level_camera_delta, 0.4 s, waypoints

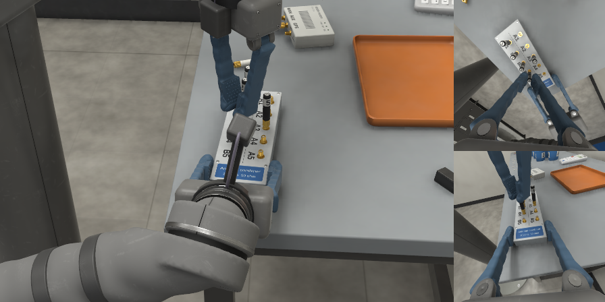R 10 580 671, 13 42 90, 99 0 -15, 69. L 9 521 736, 0 100 0, 63 0 -78, 8. Camera 604, -1 63 78, 100 1 0

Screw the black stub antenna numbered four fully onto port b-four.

R500500500500500500490 L500500500500621500492
